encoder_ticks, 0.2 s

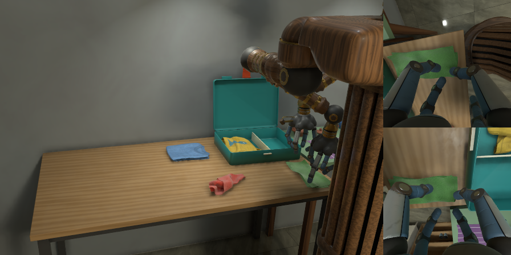R joints 33 96 -125 113 -98 58 -48, 568 -138 112, -1 -4 -100, 63 -77 2, 74, tips 0 -60 179, 35 0 179, 0 34 179, -35 0 179. L joints -3 89 -124 119 -116 66 -16, 378 -127 83, 12 -1 -99, -82 -56 -9, 19, tips 0 22 179, 35 0 179, 0 -17 179, -113 0 177. Torso joints 410. Base. Camera -897 902 872, 89 -28 -37, -29 -96 3
2419,3146,630,3338,931,2708,1499,74,0,-60,179,35,0,179,0,34,179,-35,0,179,2017,3055,639,3404,727,2794,1870,19,0,22,179,35,0,179,0,-17,179,-113,0,177,410,0,0,2048

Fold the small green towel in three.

2428,3149,627,3343,925,2688,1401,75,0,-60,178,36,0,179,0,35,178,-35,0,179,2019,3064,633,3394,748,2767,1784,20,0,22,179,35,0,179,0,-16,179,-113,0,177,410,0,0,2048
